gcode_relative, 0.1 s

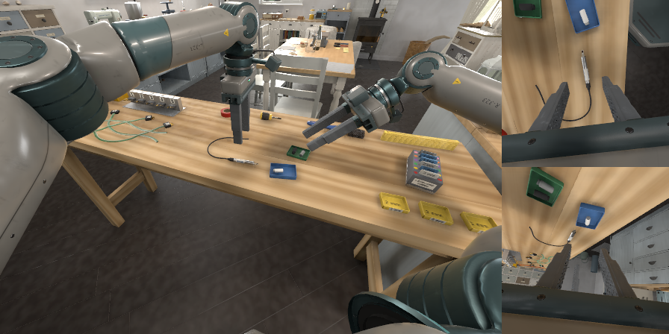R 470 -370 125, 33 69 -64, -90 43 0, 50. L 592 -220 114, 0 0 -100, -76 65 -1, 59. Camera 131 -39 419, 68 -31 -66, -42 -91 0

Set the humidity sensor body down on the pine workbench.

M2
